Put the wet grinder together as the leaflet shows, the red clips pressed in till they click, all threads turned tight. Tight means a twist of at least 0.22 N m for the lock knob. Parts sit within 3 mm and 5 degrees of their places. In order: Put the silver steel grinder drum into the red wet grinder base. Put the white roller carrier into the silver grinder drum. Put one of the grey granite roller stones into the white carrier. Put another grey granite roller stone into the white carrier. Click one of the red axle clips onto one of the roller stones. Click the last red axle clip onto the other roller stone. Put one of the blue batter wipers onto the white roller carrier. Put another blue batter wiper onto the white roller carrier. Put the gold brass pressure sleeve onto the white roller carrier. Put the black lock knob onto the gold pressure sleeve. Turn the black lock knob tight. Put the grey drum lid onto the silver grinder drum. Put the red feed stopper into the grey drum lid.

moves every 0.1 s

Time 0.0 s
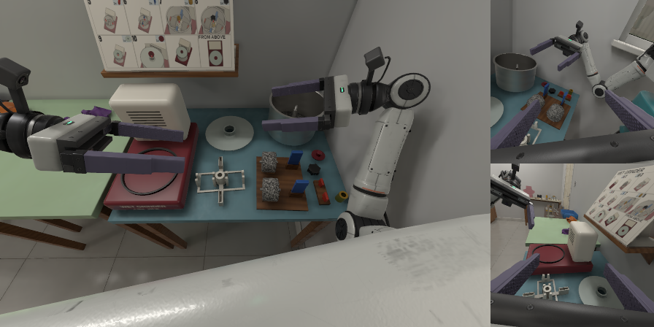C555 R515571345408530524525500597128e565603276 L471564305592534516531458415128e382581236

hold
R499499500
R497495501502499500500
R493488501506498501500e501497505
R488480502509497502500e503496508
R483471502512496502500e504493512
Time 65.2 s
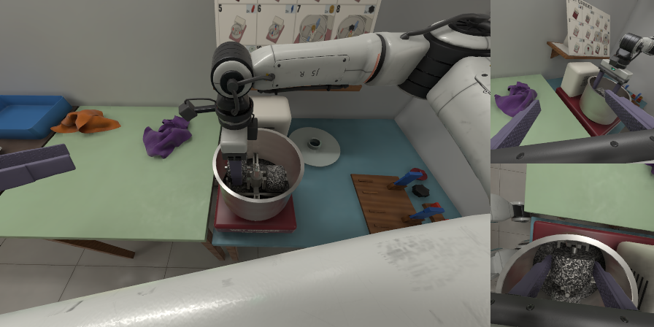C555 R495602318500600500501500600079e571531317 L420564301568534565573458446128e384581195

R500512500
R500512500
R500512500
R500512500
R500512500
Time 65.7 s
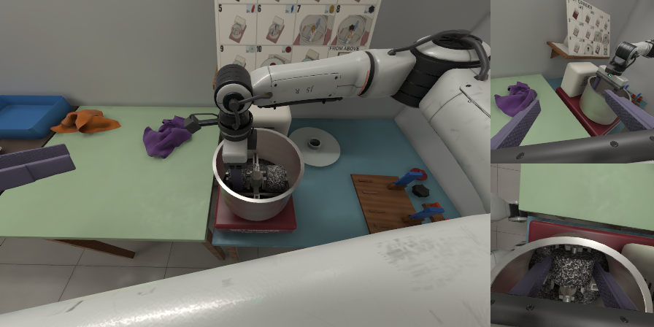C555 R495611318500600500501500600079e570535317 L420564301568534565573458446128e384581195

R500511499
R500509500
R500507500
R500503500
hold
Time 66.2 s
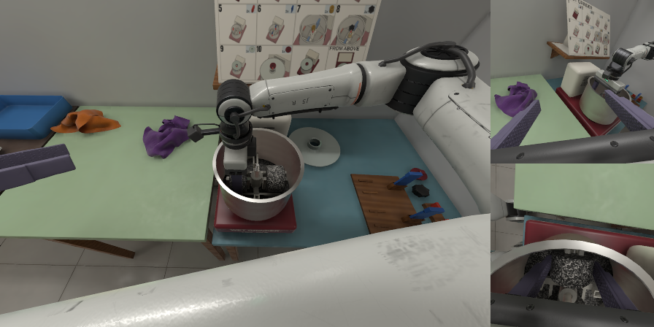C555 R495616318500600500501500600079e570538317 L420564301568534565573458446128e384581195

hold
R500501500500500501511
hold
R500501500500500500500
hold
hold
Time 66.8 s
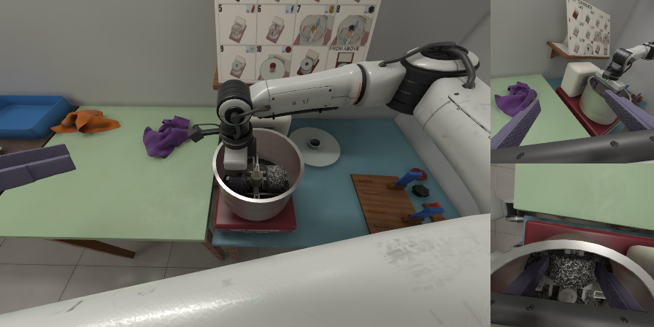C555 R495616318499600500501500600090e570538317 L420564301568534565573458446128e384581195

hold
R500495499
R500487500
R500476500
R500465500
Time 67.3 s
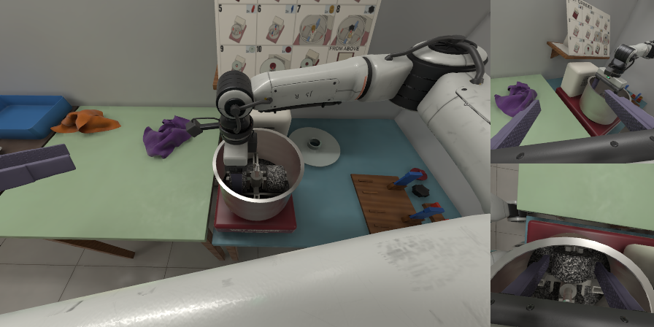C555 R495612318499600500501500600090e571536317 L420564301568534565573458446128e384581195

R500455500
R500447500
R505443499e505468496
R512443498
R526457495500500500495
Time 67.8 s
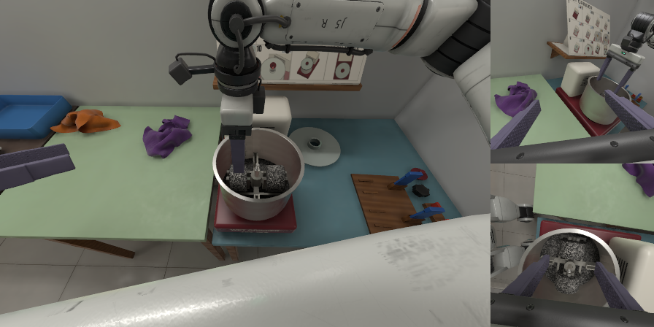C555 R498581318499600501501499600090e574520315 L420564301568534565573458446128e384581195

R544481493
R557501492499500499491
R561512491
R561516490500500499496
R562517490
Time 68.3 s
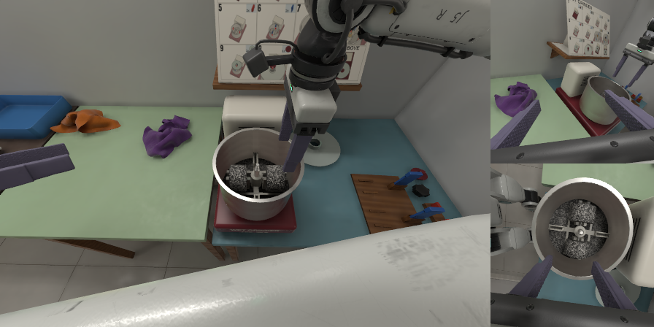C555 R527580313499600501501499600078e602523305 L420564301568534565573458446128e384581195

R563518490499500499496
R562518490e553512450
R562517491499500499496
R562516491
R562517490500500499496
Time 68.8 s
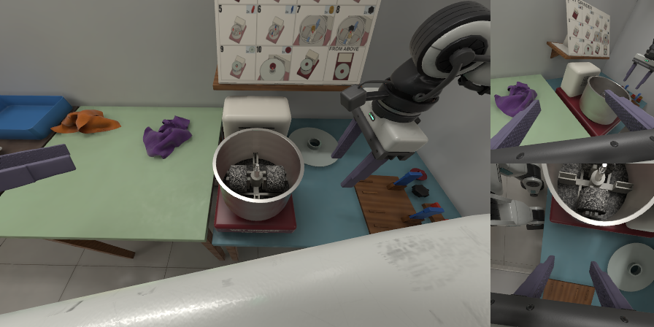C555 R561590308499600500501500600070e629531275 L420564301568534565573458446128e384581195

R562517490
R562516490500500499497
R562516491
R562516491500500499496e503505444
R561516491e500506451 Le499502501
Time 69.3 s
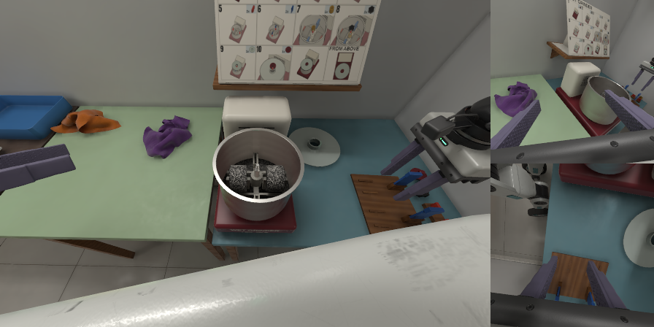C555 R596599302499600501501499600059e638534240 L420564301568534565573458446128e384581195

R561516491500500499496e497502458
R562516491e495500467
R562516490500500499496e495502475
R561516491
R561516491500500499497
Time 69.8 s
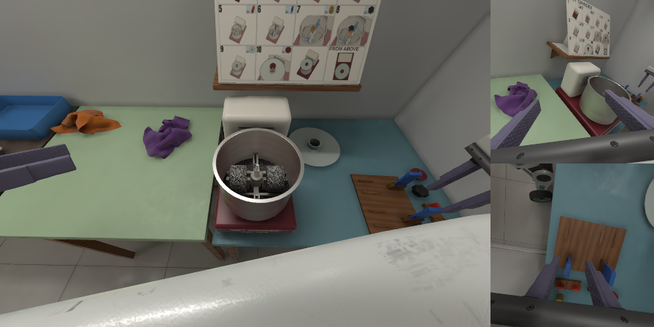C555 R630608297499600500501500600051e636536222 L420564301568534565573458446128e384581195

R562516491e498500493
R559521492500500499496e500502500
R553529493e501504506
R541536495
R525540498
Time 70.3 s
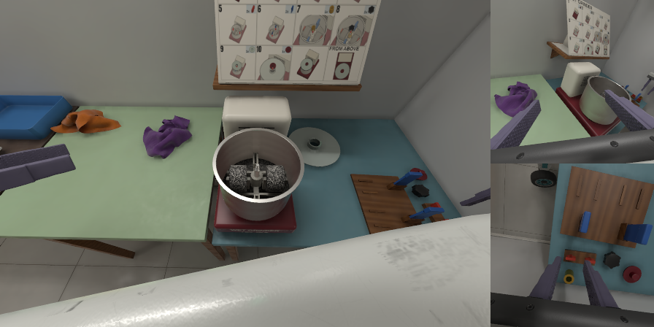C555 R659622292499600500502500600044e636537223 L420564301568534565573458446128e384581195

R511536500
R503525502
R500514502
hold
hold
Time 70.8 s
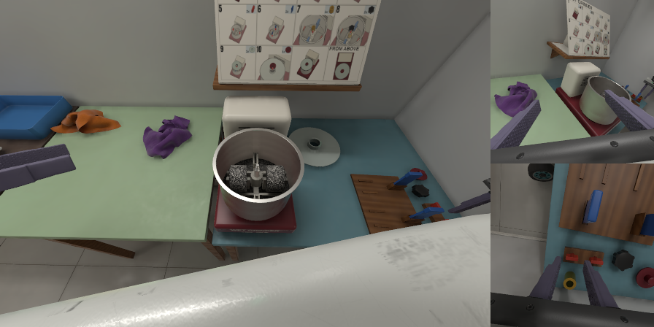C555 R662634292500600500501500600044e637537228 L420564301568534565573458446128e384581195

hold
R500500500
R500504500
R499511499e500504502
R499516499
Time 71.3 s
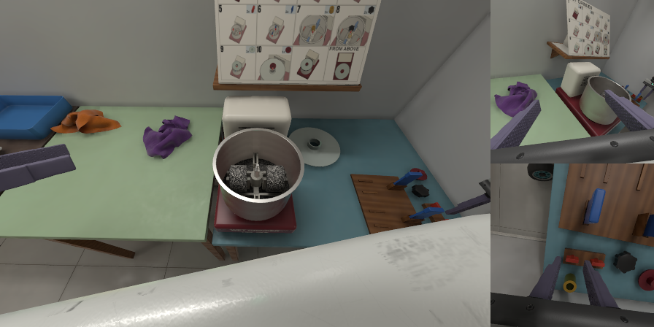C555 R662638292500600500501500600044e637538228 L420564301568534565573458446128e384581195

R500516500
R500511499500500500460
R499504500500500500460
R500500500500500500460
R500500500
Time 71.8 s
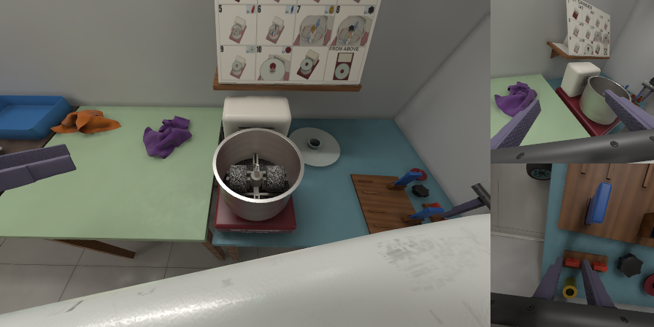C555 R662641292500600500501500600028e637539230 L420564301568534565573458446128e384581195

R500500500500500500462
hold
R500496500
R500487500
R499474500
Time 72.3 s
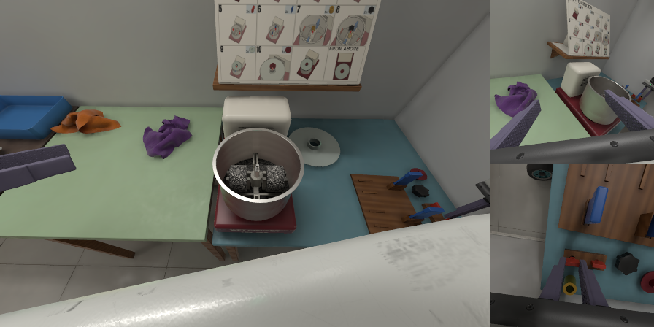C555 R662637292500600500501500600027e637538229 L420564301568534565573458446128e384581195

R499462500e497498483
R494451501e497498483
R486444503e497496485
R473448505
R456459508
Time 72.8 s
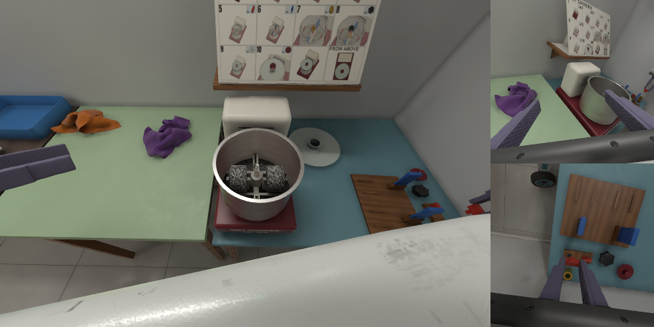C555 R653611293500600500502499600027e636536221 L420564301568534565573458446128e384581195

R445468510e500498499
R440473511e502500506
R438476512e503501513
R438477512e505500520
R438476512e505500527
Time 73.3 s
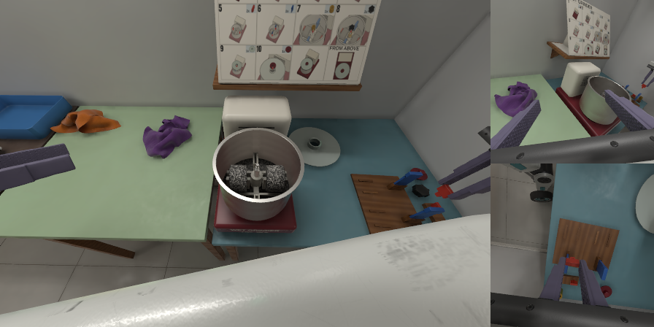C555 R621596300501600500502500600027e636535225 L420564301568534565573458446128e384581195

R438476512e505500534
R439476512e504499542
R439476512
R439476511
R439476511
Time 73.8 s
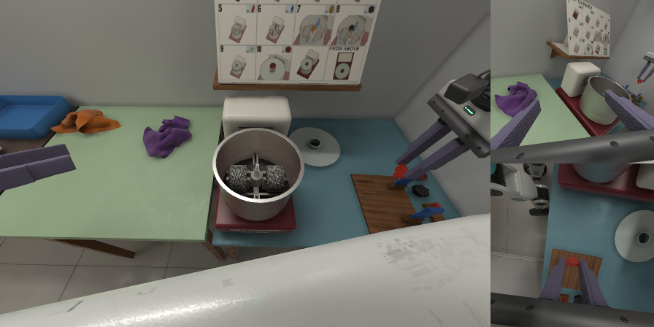C555 R587582306501600500502500600027e637534249 L420564301568534565573458446128e384581195

R439476512
R439476512
R440477512e470485563
R440477512e463481559
R439482512e456482555
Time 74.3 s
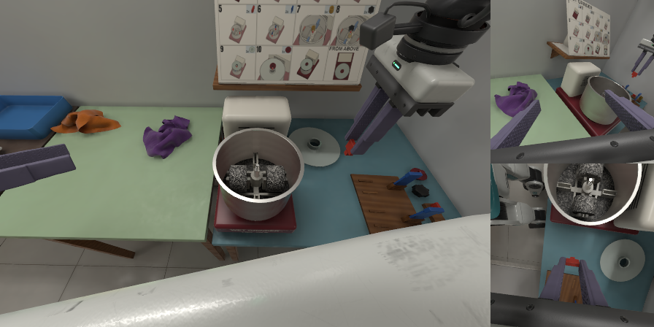C555 R557571312501600500502500600027e623527285 L420564301568534565573458446128e384581195

R437490512500499500500e452484550
R443506511e457485537
R455528508501500500500e469494524
R472545505
R488554503
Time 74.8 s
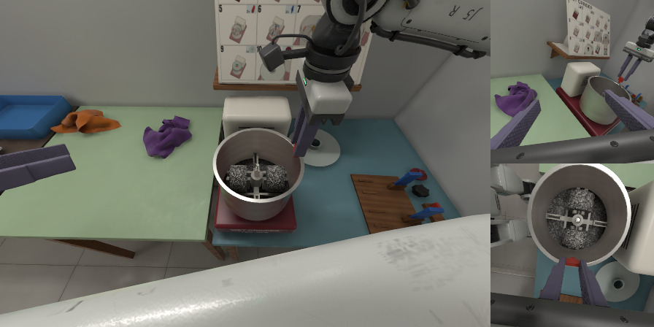C555 R531579317502600500501500600027e603523304 L420564301568534565573458446128e384581195

R498550501
R501535500
R501519500
R501508500
hold
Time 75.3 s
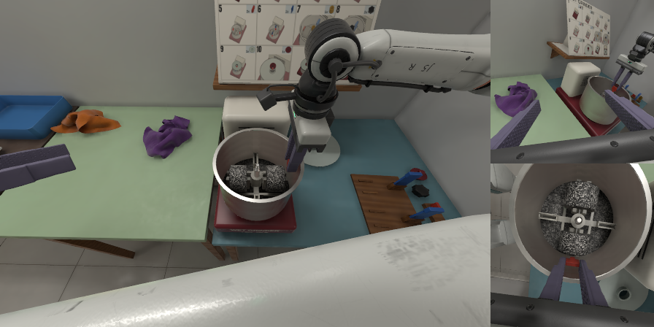C555 R530595317501600500501500600027e603531304 L420564301568534565573458446128e384581195

hold
hold
R500503500
R500507501
R500511501
R500513500
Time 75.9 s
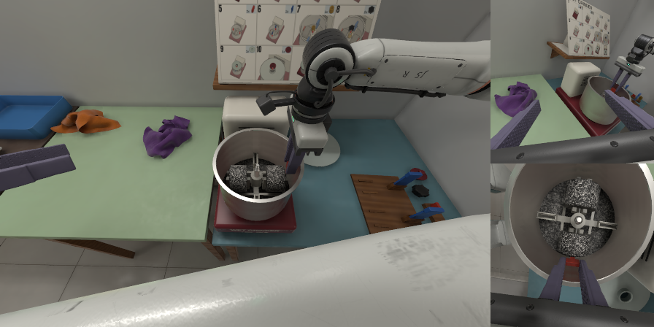C555 R530599318501600500501500600027e603532305 L420564301568534565573458446128e384581195

R500513500
R500513499
R500512500
R500510500
R500506500
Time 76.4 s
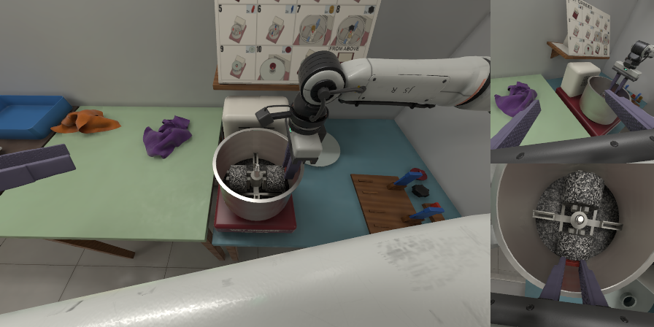C555 R530605317501600500501500600027e603535305 L420564301568534565573458446128e384581195

R500502500
hold
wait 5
R500501499500500500510
R500501499500500500506
hold
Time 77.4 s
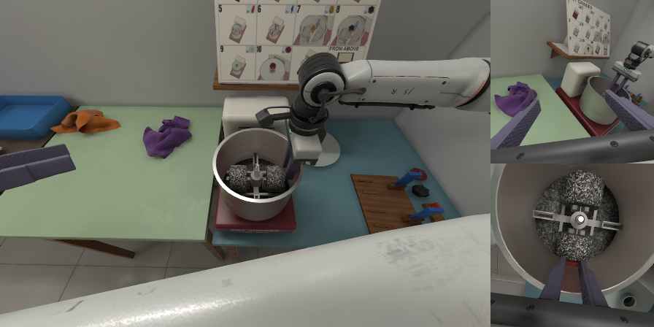C555 R530605317501600501501499600027e604535305 L420564301568534565573458446128e384581195

hold
hold
hold
R500497500
R501492500
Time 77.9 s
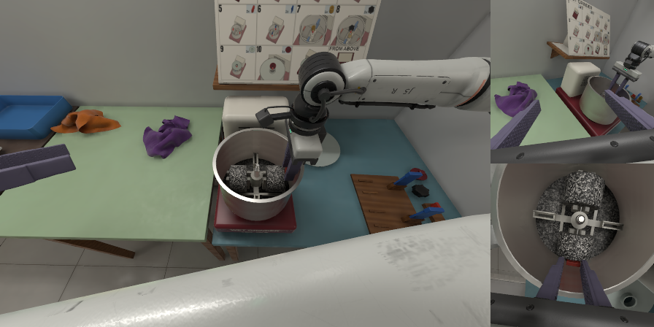C555 R530605317501600500501500600033e604535304 L420564301568534565573458446128e384581195

R501491500
hold
hold
R500500500500500500483
hold
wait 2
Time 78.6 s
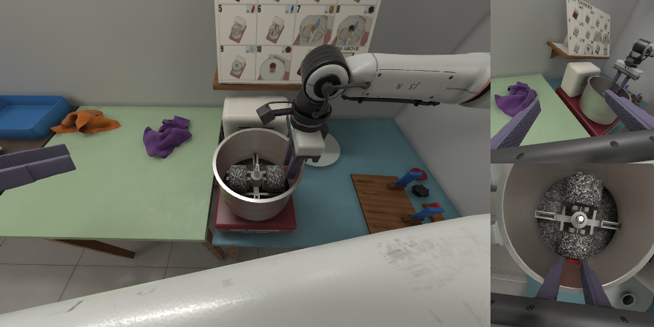C555 R530603317501600500501500600033e604534304 L420564301568534565573458446128e384581195

hold
hold
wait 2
R500504500
R500508500
R500510501
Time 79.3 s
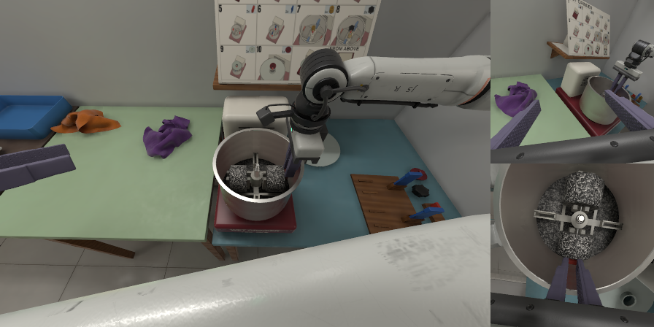C555 R530604317501600500501500600016e604535304 L420564301568534565573458446128e384581195

R500509501
hold
R500508500
hold
hold
R500498500e500496501
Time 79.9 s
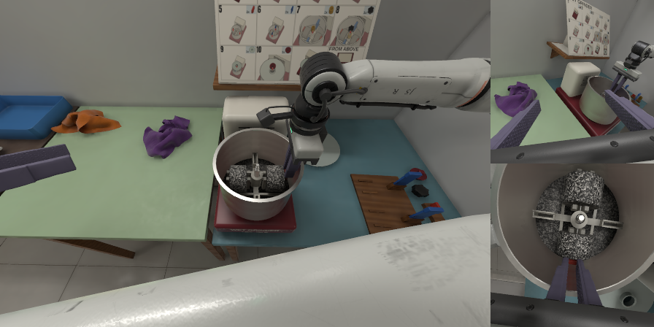C555 R531605318501600501501499600016e604536305 L420564301568534565573458446128e384581195

R500486500e499489500
R499464501
R500447500
R504442500
R512446500500500500503
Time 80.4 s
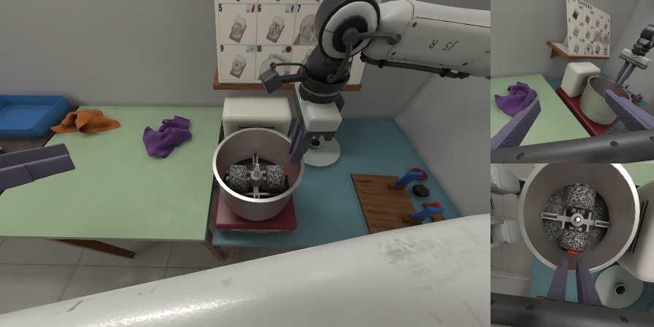C555 R531584318501600501501499600016e604526304 L420564301568534565573458446128e384581195

R531469502
R549495504499500500506
R559513504
R561521504500500500509e542513454
R561524504
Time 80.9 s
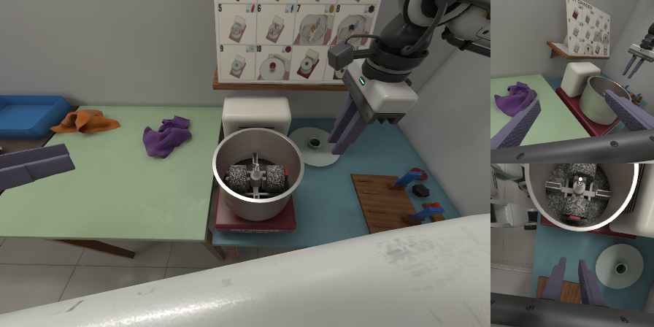C555 R557581319500600500501500600025e623528286 L420564301568534565573458446128e384581195

R561524504500500499503
R561524504
R562524504
R562524504
R561524503500500499505
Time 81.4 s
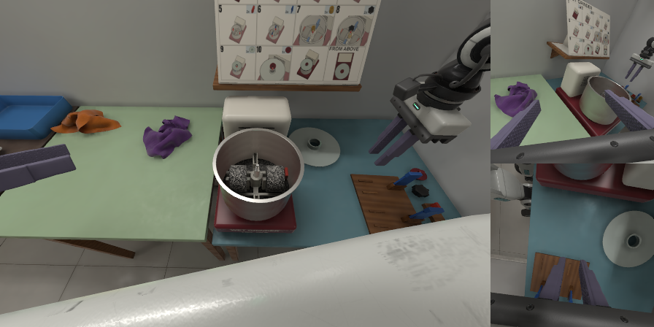C555 R591595321500600500501500600028e635534261 L420564301568534565573458446128e384581195

R560525499
R559527495500500500503
R558528490e505502469
R557529486501500499503e503503471
R556529484e502501476
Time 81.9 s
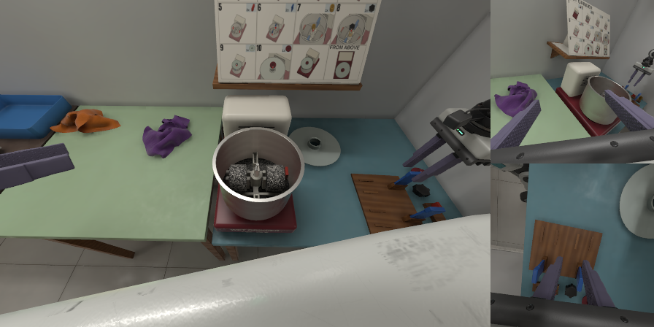C555 R623609317500600500501500600039e638534244 L420563301568534565573458446128e384581195

R556529484500499500503e501499483
R556530484e501499489
R555530483e501499494
R551529484e501500499
R545527487e501501504
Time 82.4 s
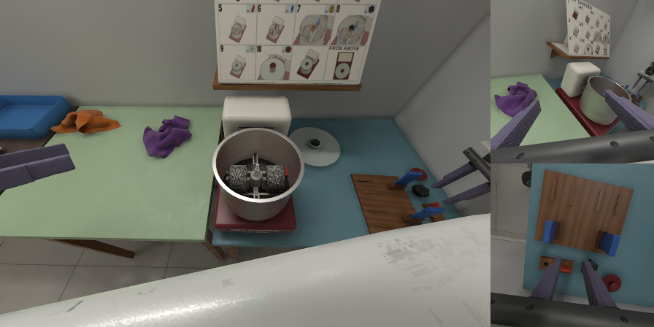C555 R654626308499600500501500600042e638534239 L420564301568534565573458446128e384581195

R529522492e500502508
R512517497500500499503e500501507
R503509500e500500504
R500503501e500500501
Re500501498
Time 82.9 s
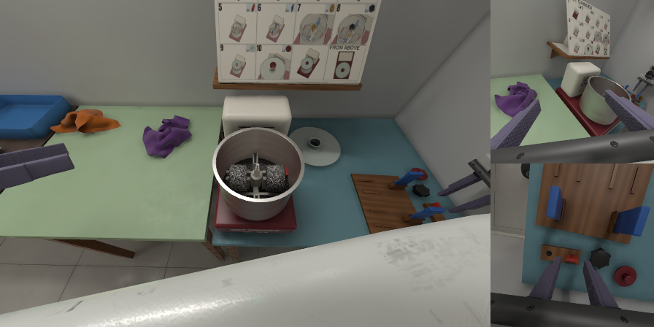C555 R662634306500600500501500600045e638534242 L420563301568534565573458446128e384581195

hold
hold
hold
R499508499
R499515499
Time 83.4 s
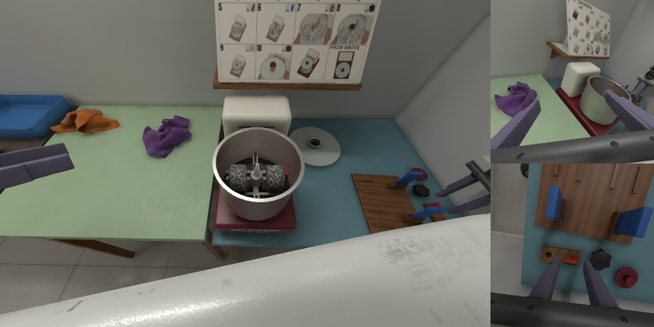C555 R661636306500600500501500600045e638535243 L420563301568534565573458446128e384581195

R500517499
R500514500501501500460
R500508500501501500460
R500502500500500500460
R500500499500500500466
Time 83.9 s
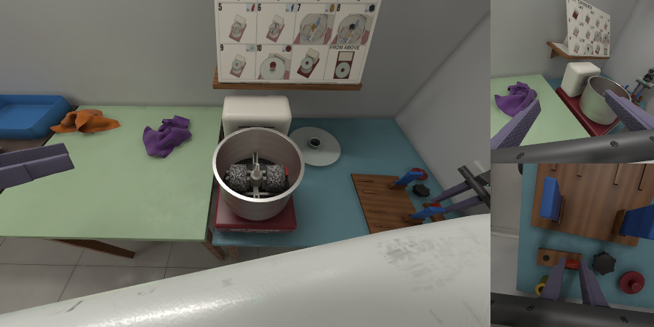C555 R661641306500600500501500600027e638535245 L420563301568534565573458446128e384581195

hold
R500500500
R500499501
R500492500
R500481500
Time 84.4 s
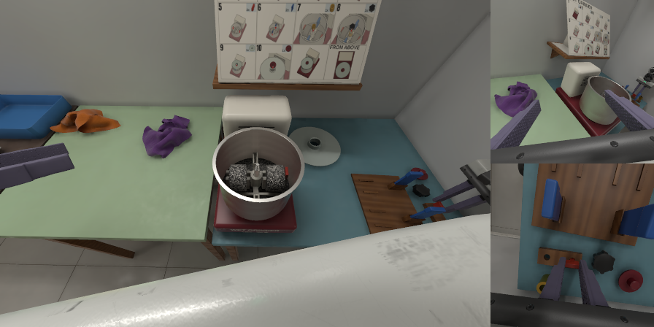C555 R661638305500600500501500600027e638535244 L420563301568534565573458446128e384581195

R500468500
R499456500
R495446500e500499480
R488442500e499500481
R472449502e499500487
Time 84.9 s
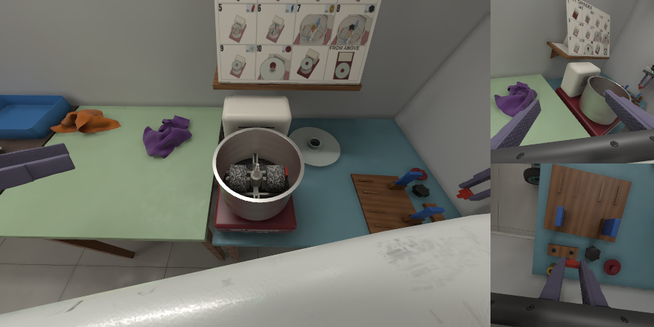C555 R658612306500600501502499600027e638534234 L420564301568534565573458446128e384581195

R456460503499499500500e500500492
R444473504
R438482504
R436486504
R435486505e501502514
